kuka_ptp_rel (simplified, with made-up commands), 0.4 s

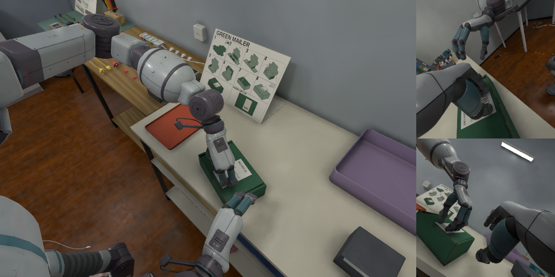R joints 29 72 -62 138 -63 -50 109, 488 -182 138, 70 24 -67, 64 21 74, 69, tips 21 13 153, 30 103 154, 6 103 154. L joints 97 39 -100 111 92 -44 -35, 539 -27 88, 1 1 -100, 17 99 1, 30, tips 21 -32 153, 30 -83 154, 6 -83 154. Torso joints 488. Base. Camera 295 -381 778, 33 57 -75, 81 -58 -7

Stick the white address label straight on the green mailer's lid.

R: PTP_REL {A1 -0.06, A2 0.09, A3 -0.01, A4 0.21, A5 -0.11, A6 -0.15, A7 -0.07}
L: PTP_REL {A1 2.31, A2 1.06, A3 0.78, A4 2.00, A5 1.42, A6 -1.43, A7 1.04}
L: GRIP(32.8)
L: SET_thumb({thumb_x 0.1, thumb_y 2.5, thumb_z 1.0})
L: SET_index({index_x 1.2, index_y -2.2, index_z 0.3})
L: SET_middle({middle_x -0.7, middle_y -1.5, middle_z 0.3})
